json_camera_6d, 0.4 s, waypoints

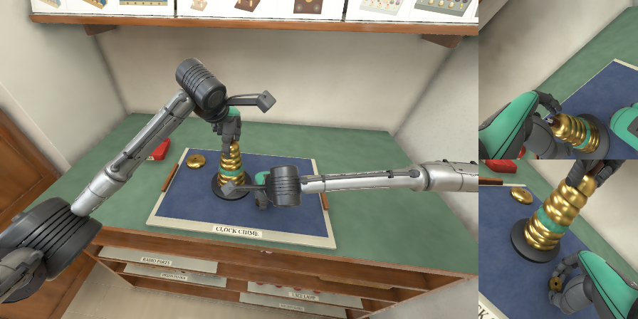R 63 120 543, 0 74 68, -4 -68 74, 20, tips 15 29 124, 24 65 125, 6 63 124, -10 43 56, -22 42 51. L -22 -39 495, 0 74 68, -21 66 -72, 60, tips 15 -9 125, 24 -84 126, 6 -84 125, -10 -40 66, -21 -39 60. Base. Camera 483, 1 -74 -68
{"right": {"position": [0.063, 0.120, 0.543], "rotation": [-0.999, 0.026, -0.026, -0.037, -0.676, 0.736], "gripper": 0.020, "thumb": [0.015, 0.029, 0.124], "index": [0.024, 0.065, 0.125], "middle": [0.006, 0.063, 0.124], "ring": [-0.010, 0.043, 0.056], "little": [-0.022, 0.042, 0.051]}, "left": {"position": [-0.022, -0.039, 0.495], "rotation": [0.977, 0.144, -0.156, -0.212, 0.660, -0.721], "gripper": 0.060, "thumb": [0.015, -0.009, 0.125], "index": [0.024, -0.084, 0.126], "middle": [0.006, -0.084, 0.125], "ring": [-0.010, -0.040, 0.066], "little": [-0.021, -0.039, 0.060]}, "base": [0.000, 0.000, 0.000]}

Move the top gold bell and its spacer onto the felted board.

{"right": {"position": [0.063, 0.121, 0.543], "rotation": [-0.999, 0.029, -0.038, -0.048, -0.675, 0.736], "gripper": 0.004, "thumb": [0.018, 0.050, 0.116], "index": [0.022, 0.054, 0.122], "middle": [0.006, 0.054, 0.120], "ring": [-0.011, 0.042, 0.056], "little": [-0.022, 0.042, 0.052]}, "left": {"position": [-0.023, -0.039, 0.495], "rotation": [0.977, 0.144, -0.157, -0.213, 0.660, -0.720], "gripper": 0.040, "thumb": [0.015, -0.020, 0.125], "index": [0.024, -0.072, 0.126], "middle": [0.006, -0.073, 0.125], "ring": [-0.010, -0.041, 0.066], "little": [-0.021, -0.039, 0.059]}, "base": [0.000, 0.000, 0.000]}
